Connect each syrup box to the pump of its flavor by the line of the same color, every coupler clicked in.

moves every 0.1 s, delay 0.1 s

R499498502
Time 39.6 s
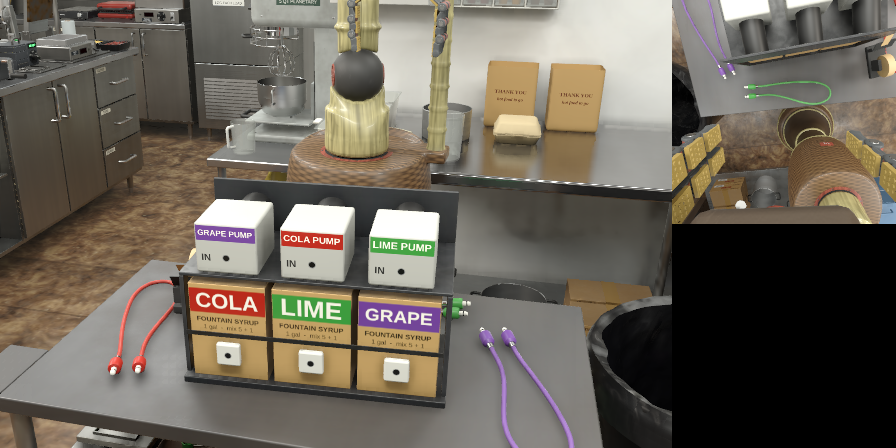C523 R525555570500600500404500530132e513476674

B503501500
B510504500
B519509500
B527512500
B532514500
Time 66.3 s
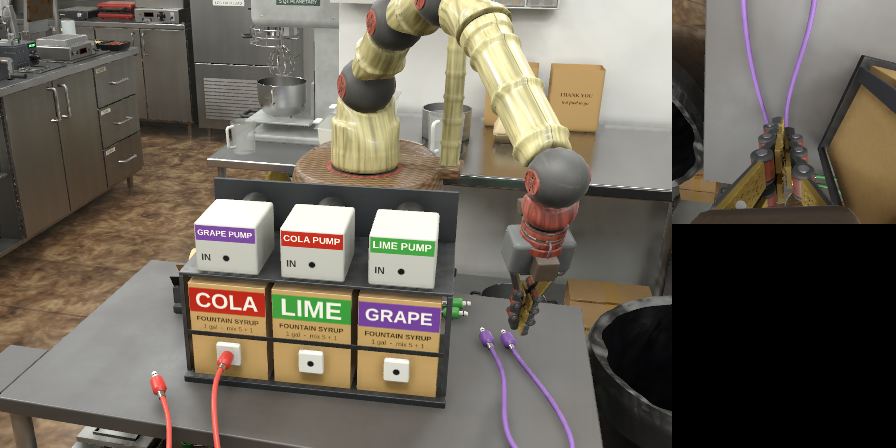C523 R571648501497595530400500491000e545529568

R503506513500499500528
R507514525501499500500
R511519534501498500500
R512520536501498500500
R510519532501498500500
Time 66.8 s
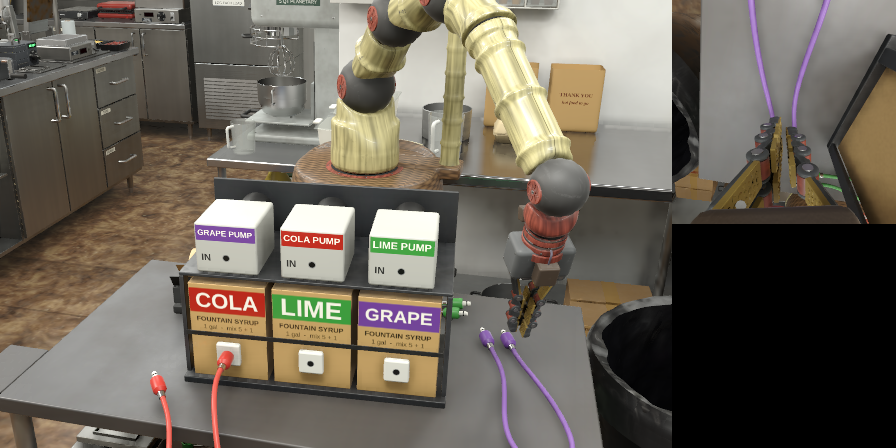C523 R575655511497595531401500489008e547528570

R507514524
R503506513
R500500505501500500500
hold
R500498501500500500500
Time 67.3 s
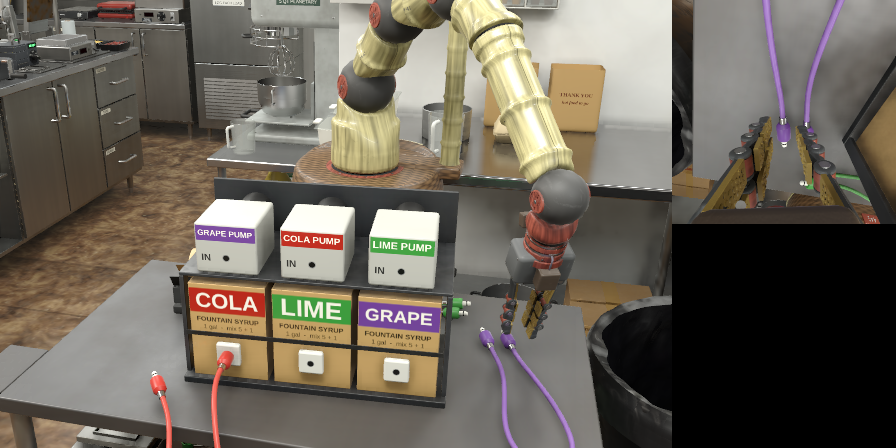C523 R578660520496594533401500488028e550528573

R500499503
R500508510
R499517516
R499521515
R499519510
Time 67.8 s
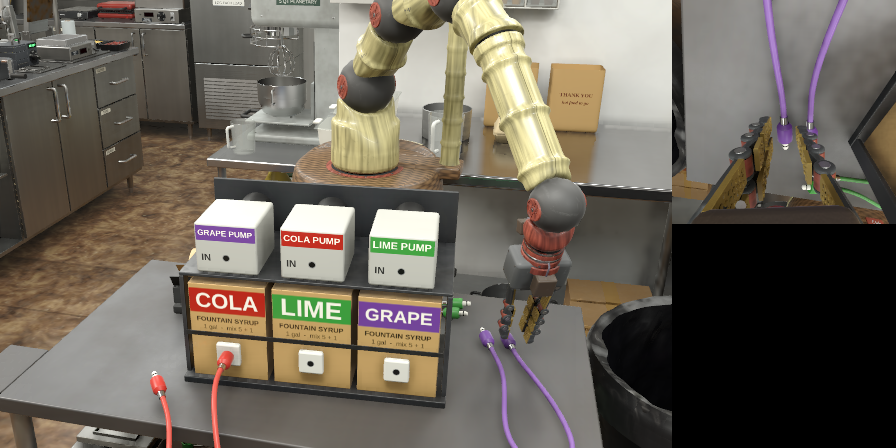C523 R578666524496594533401500488028e551529573

R499517506500499500500
R499513503
R499506502
R499503502499500500472
hold
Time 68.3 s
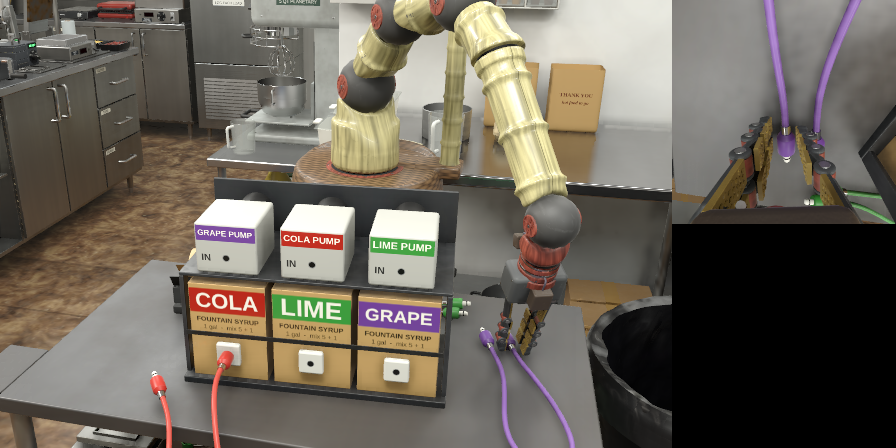C523 R578672525496595532401500487028e552532571

hold
hold
hold
hold
hold
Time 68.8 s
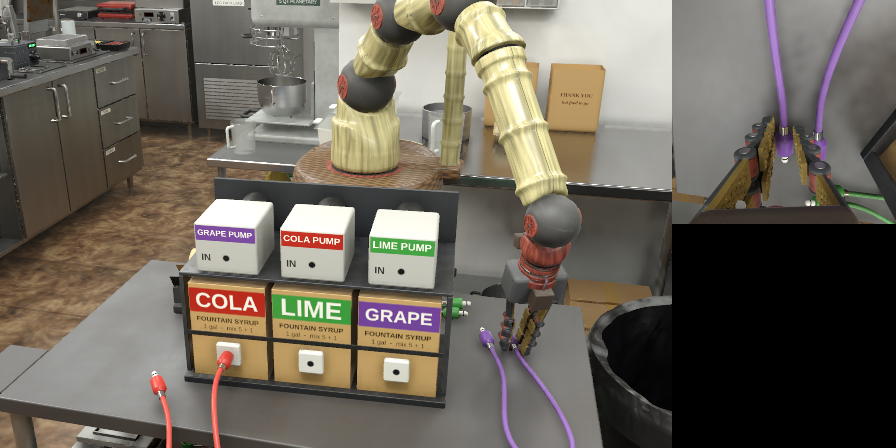C523 R578673525496595532401501486021e552532572

hold
hold
hold
hold
hold
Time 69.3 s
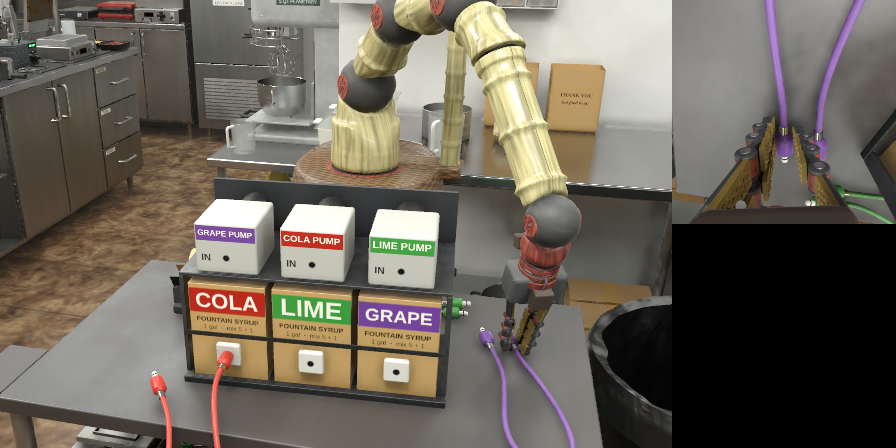C523 R578673525496595532401501486020e552532571

R495488499
R494473494500501501500
R493462481499501500500
R492462469499501500500
R490466461499501500500
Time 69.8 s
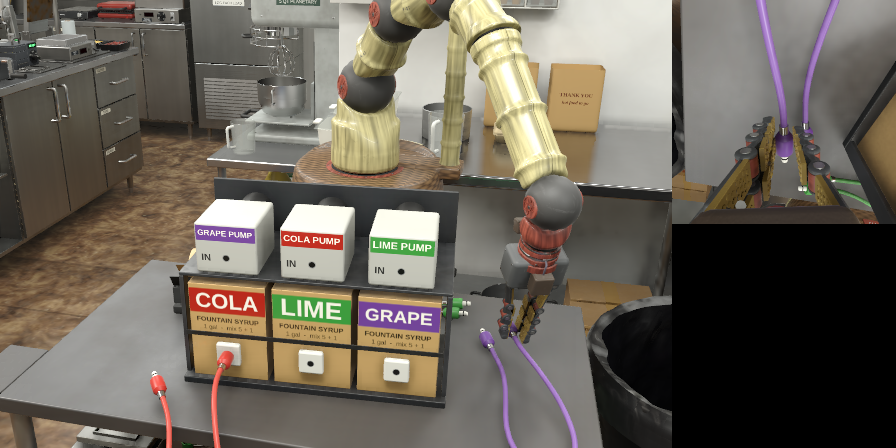C523 R576662519496595531401500488020e549528573

R489468457499501500500
R489468457499502500500
R487469457498504500500
R484471457498507500500
R481473457499510500500
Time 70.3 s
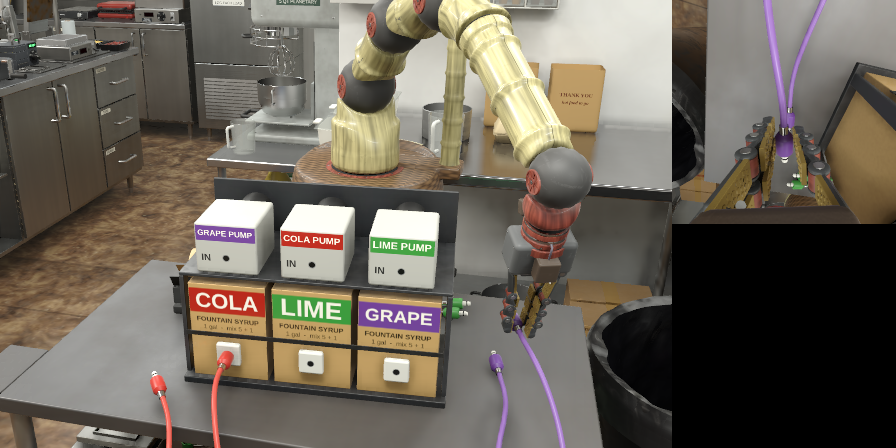C523 R570645495498595530400500493020e544531566

R477476458499513500500
R474479458499515500500
R468481462499515500500
R461484469499512500500
R453488481499507500500
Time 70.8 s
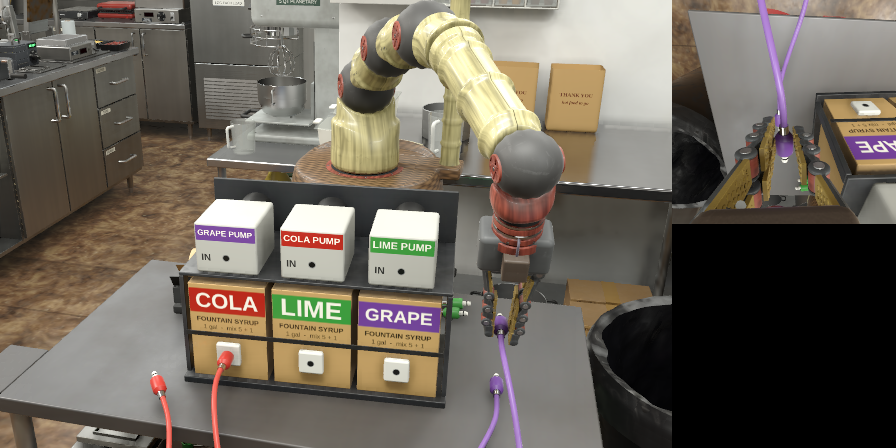C523 R556634472505596529402500518020e535544556

R448492492499501500500
R446498502499496500500
R448505507499494500500
R455520508500495501500
R464534506500497501500
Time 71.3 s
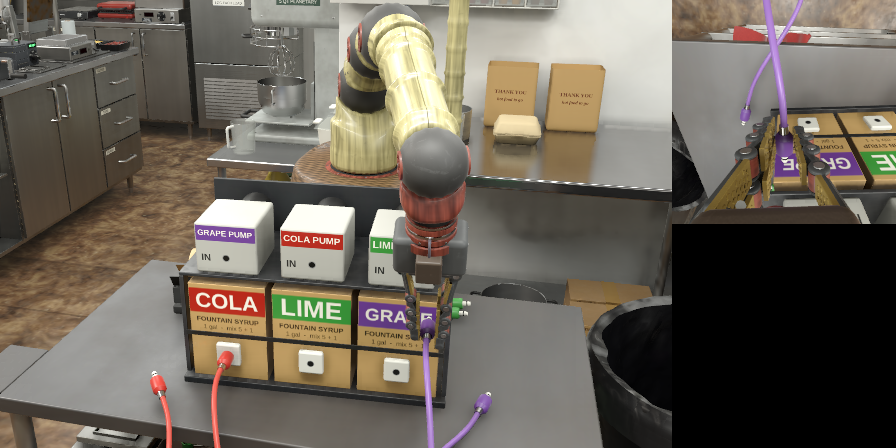C523 R528634469506596528401501516020e521545553

R477546503
R488549501500502501500
R495542500499503501500
R497532501
R498515502499501500500
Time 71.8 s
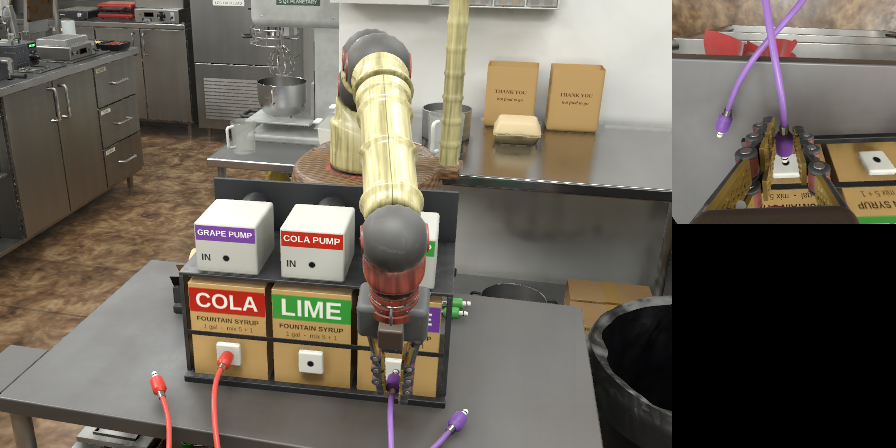C523 R519658469505595529401500517020e516556550

hold
hold
hold
hold
hold
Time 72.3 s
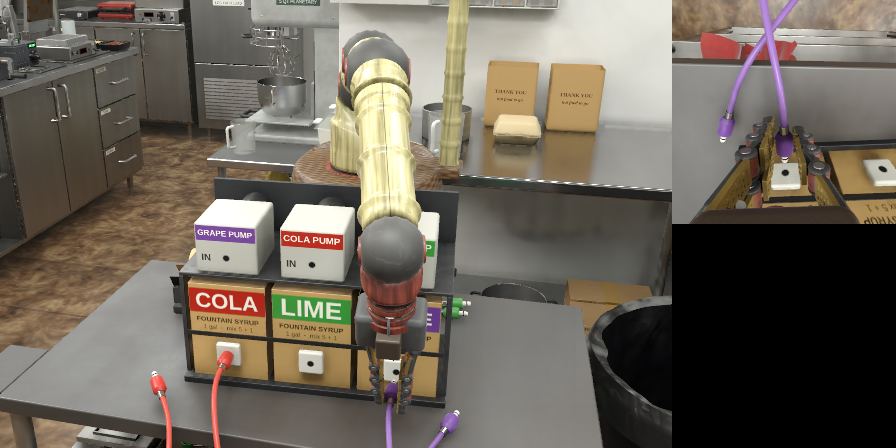C523 R519661470505596529401500517020e515558549

hold
R500497503
hold
hold
hold
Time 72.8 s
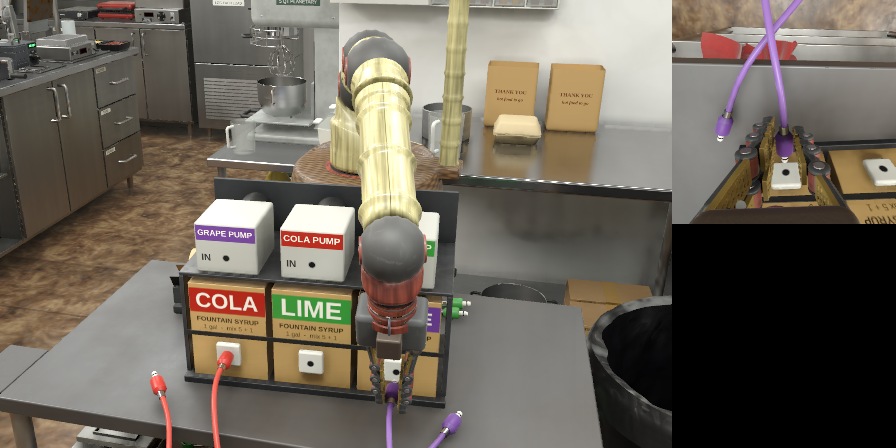C523 R519661470505596529401500517020e515558549

hold
hold
R501499510499499500500
R503499519
R503497519500499500500
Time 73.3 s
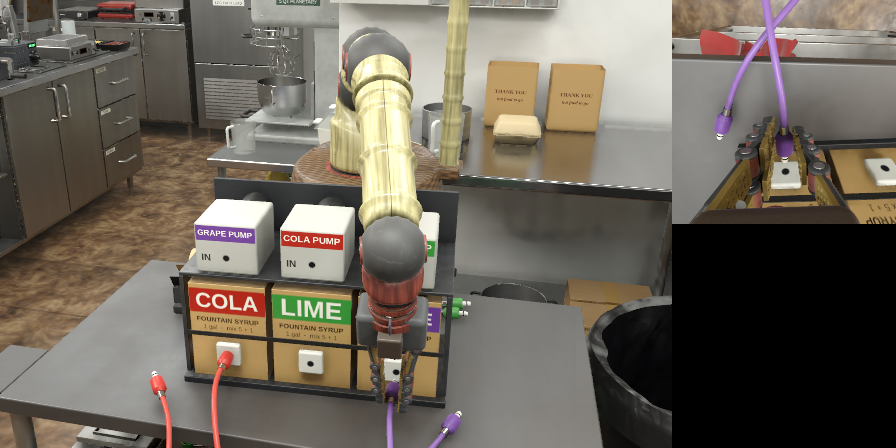C523 R519661472505596529401500516020e516556550

R502496515
R501496510502500499500
R500494506503500499500
R500493505
R500493506
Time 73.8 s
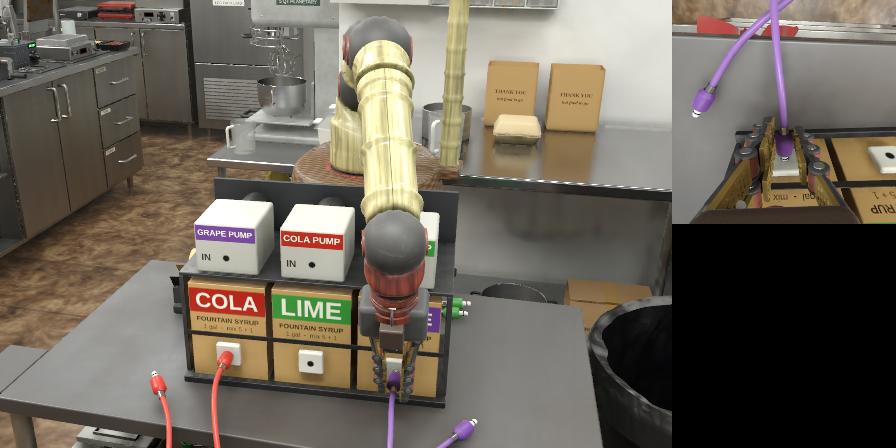C523 R520661477505595530401500516020e516550553

R501495509502500500500
R501497512504500499500
R502499512504500499500
R502500514505500499500
R502501517
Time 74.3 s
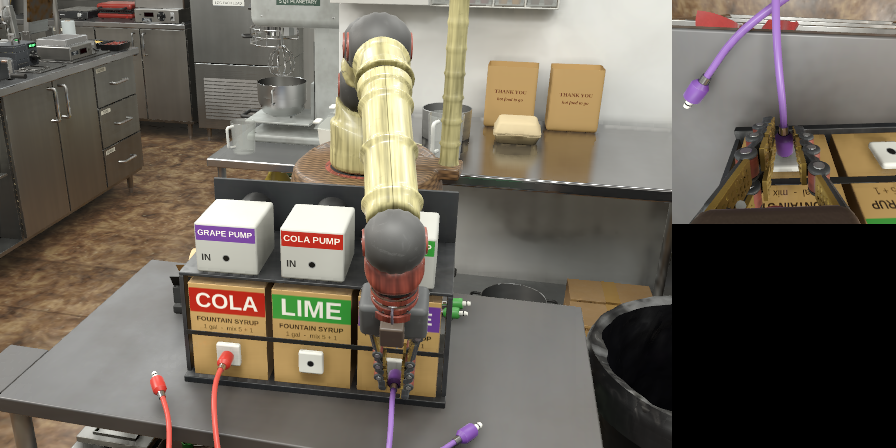C523 R521661478505595531401500516020e516548553

R503501519506500499500
R503502521
R502503519506499499500
R503504520
R504504521
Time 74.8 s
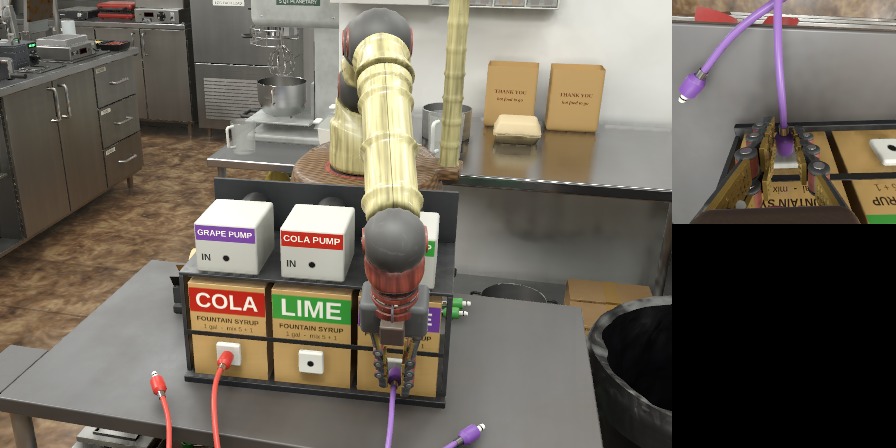C523 R521660479506595532401501516020e516546554

R504504522507500499500
R504503523
hold
R503504521
R502503514505499500500
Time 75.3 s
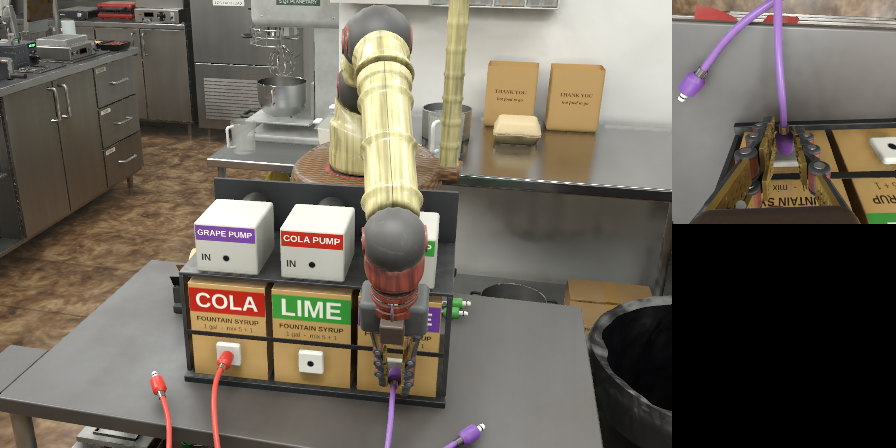C523 R521660480506595532401501516021e516545555

R501502507502499500500
R500501502500499500500
R499500497499500500500
R499499497499500500500
hold
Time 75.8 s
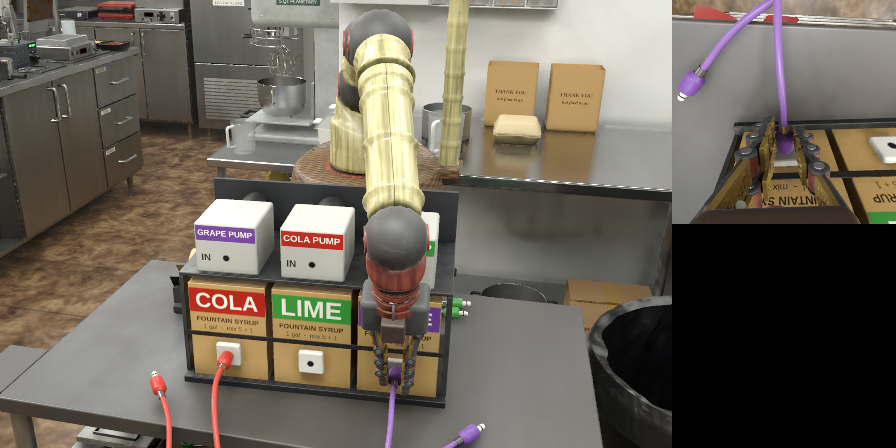C523 R521660480505595531401500516020e517547554

R499499497
hold
R499499497498500500500
hold
hold
